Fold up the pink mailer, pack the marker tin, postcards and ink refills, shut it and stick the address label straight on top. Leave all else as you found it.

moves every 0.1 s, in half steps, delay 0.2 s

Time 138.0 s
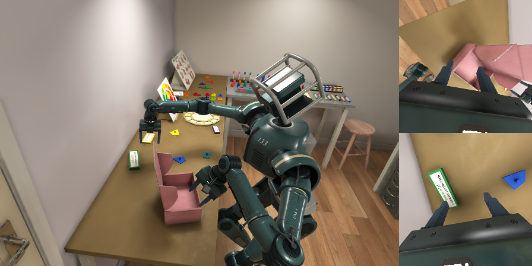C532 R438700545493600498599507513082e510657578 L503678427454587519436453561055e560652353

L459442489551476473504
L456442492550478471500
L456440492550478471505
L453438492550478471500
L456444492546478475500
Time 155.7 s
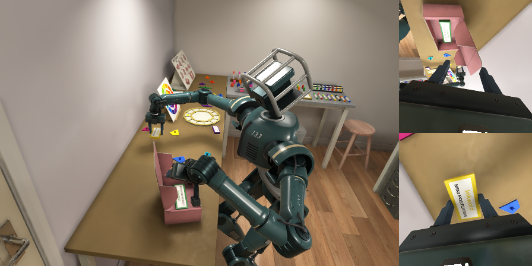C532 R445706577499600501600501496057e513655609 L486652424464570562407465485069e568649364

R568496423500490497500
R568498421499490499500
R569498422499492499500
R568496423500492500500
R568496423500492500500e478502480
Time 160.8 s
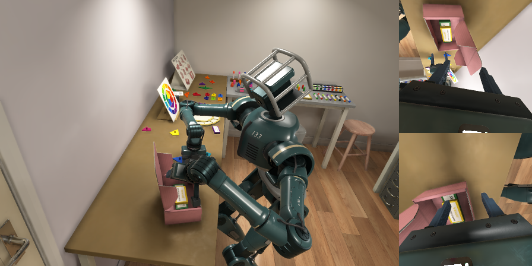C532 R500703497500600500598500518072e488657568 L486652424464570562407465485069e568649364

R487502602
R491502600
R493502602501500501497
R495502602
R497502600
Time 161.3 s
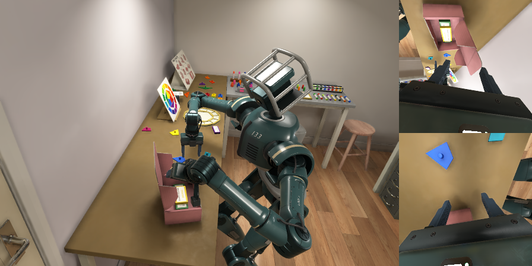C532 R497703526500600499598500518071e503655598 L486652424464570562407465485069e568649364

R500502600
R504502602
R508502603
R514502601501500499497
R521502597
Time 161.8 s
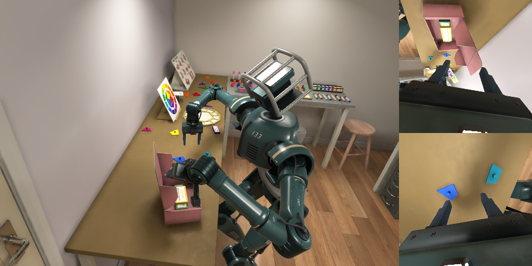C532 R497704554500600500598500518069e529651619 L486652424464570562407465485069e568649364

R527502597
R534502598e616476513
R538502597e616484505
R544504591500498500500e608482493
R548504590
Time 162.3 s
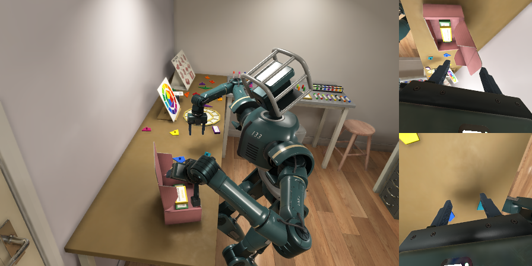C532 R504704582500600500598500518066e560643627 L486652424464570562407465485069e568649364

R554502587
R554500584
R557502584
R558502583e573496469
R558502583
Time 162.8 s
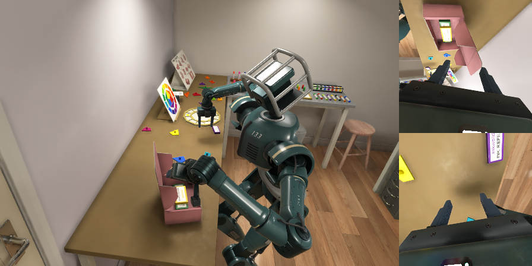C532 R518705606500600500598500519066e589637622 L487652424464570562407465485069e568649364

R557502584
R557502584
R555502577e536502477
R535502547
hold
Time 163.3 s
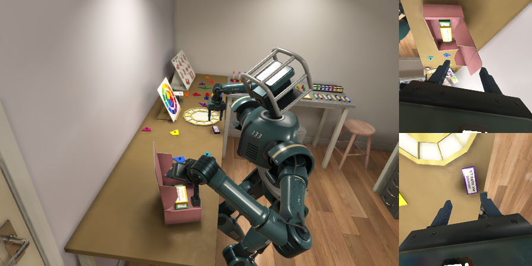C532 R535705629500600500598500519066e605635614 L486652424464570562407465485069e568649364

R499500501
hold
R500504500
R500530497
R500560497
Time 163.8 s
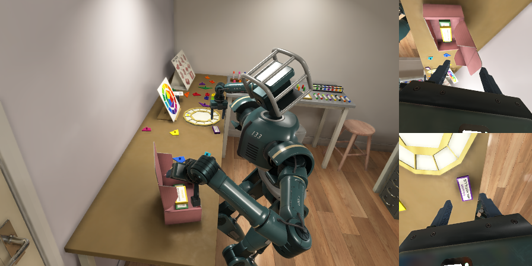C532 R537705634500600500598500519066e608636612 L486652424464570562407465485069e568649364

R499568499499502501500e494522508
R500564500500502500497e494524508
R500552500
R500542500501500501497
R500534500
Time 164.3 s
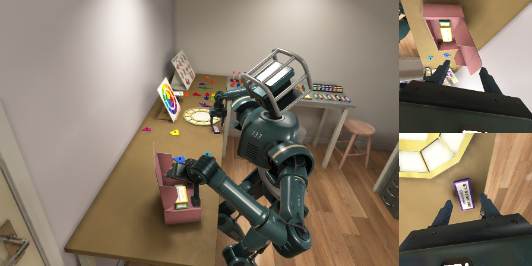C532 R538721633501600500598499518063e606640614 L487652424464570562407465485069e568649364

R500528500500500500497
R500516500
R500506500500500500497
hold
R500500500500500500497
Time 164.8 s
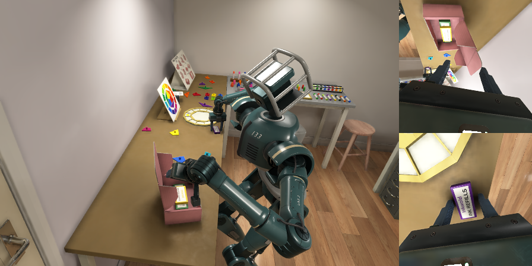C532 R538728633500600500598500518054e604642615 L486652424464570562407465485069e568649364

hold
R500498500500500500497
hold
R500500500500500500497
hold
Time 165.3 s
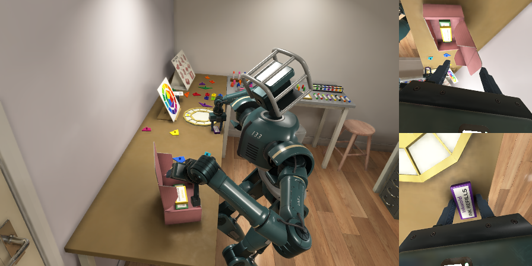C532 R538728633500600500598500518048e604642615 L486652424464570562407465485069e568649364

R500500500500500500497
hold
R500500500500500500497
hold
R500500500500500500497
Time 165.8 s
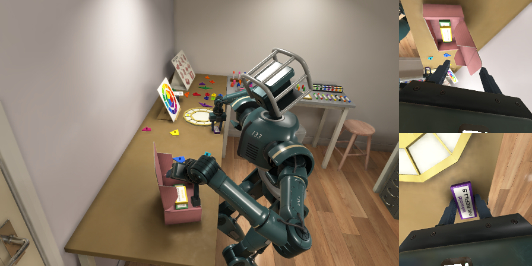C532 R538728633500600500598500518040e604642615 L486652424464570562407465485069e568649364

hold
R500500500500500500497
hold
R500500500500500500497
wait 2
R500454500e511490492
R499410496e523476483
R486406474e510476490
R467424451
R450454431
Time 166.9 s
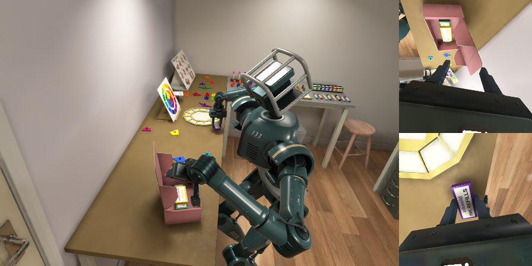C532 R537718633500600500598500518039e606640614 L486652424464570562407465485069e568649364

R442480417
R439494411e441504532
R438496410e430512534
R439496411e422516534
R439496411
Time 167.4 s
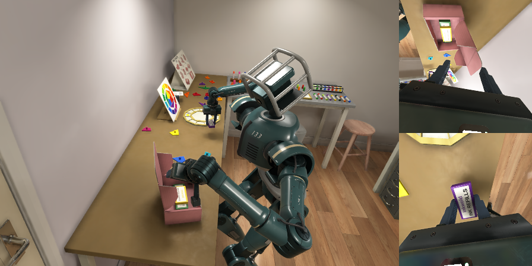C532 R524707614500600500598500518039e598637618 L487652424464570562407465485069e568649364

R441496410
R448496409
R452496404
R456496403
R462496400
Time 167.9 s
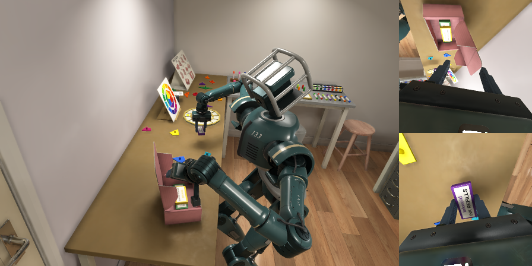C532 R508706588500600500598500518039e572641626 L486652424464570562407465485069e568649364

R469496399
R475496396
R482496395
R490496392e385524447
R499496392e389516434
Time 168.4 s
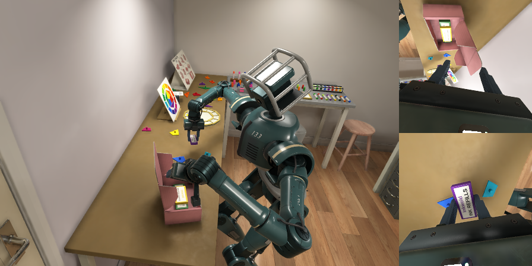C532 R498705560500600500598500518039e539648623 L486652424464570562407465485069e568649364

R502494393
R505496393
R507498393
R509498394
R512498394
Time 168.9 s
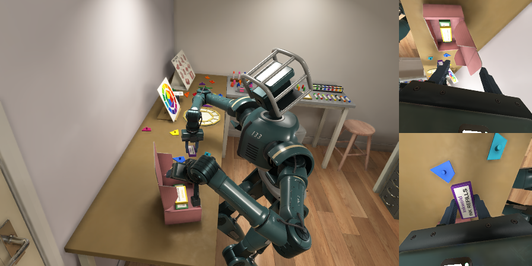C532 R497704530500600500598500518039e508654604 L486652424464570562407465485069e568649364

R515500391
R513502393
R507502395499500499500
R490504398
R472504399
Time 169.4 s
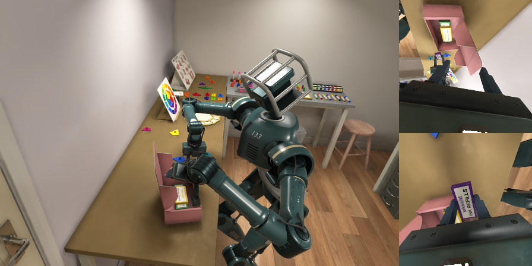C532 R500704500500600500598500518039e490657574 L486652424464570562407465485069e568649364

R456504403
R452504413
R468504447
hold
R497500500
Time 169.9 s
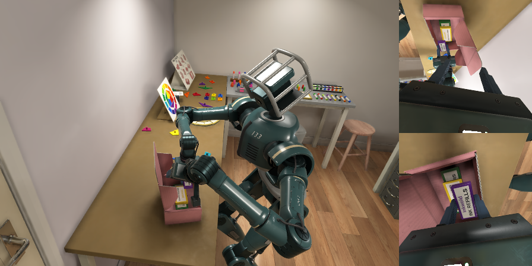C532 R492705473500600501598500518039e486657548 L486652424464570562407465485069e568649364

hold
R497504500
R484528498
R472554497
R477556497
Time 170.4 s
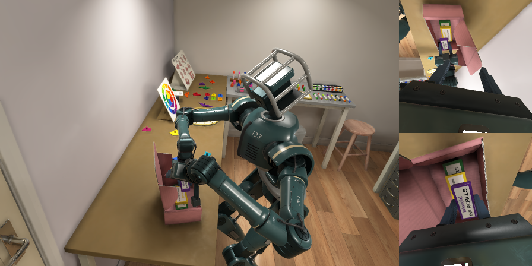C532 R491706471500600500598500518039e486657546 L486652424464570562407465485069e568649364

R492542497
R499526499
R500516500
R500508500
R500502500500500500515
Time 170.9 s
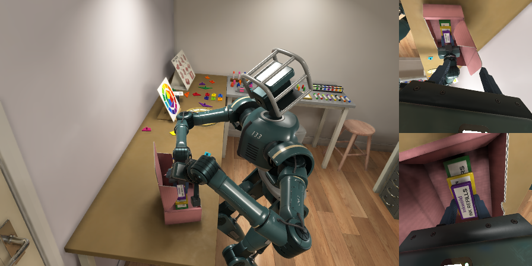C532 R487718470500600500598500518039e487663546 L487652424464570562407465485069e568649364

hold
hold
R500500500
hold
hold
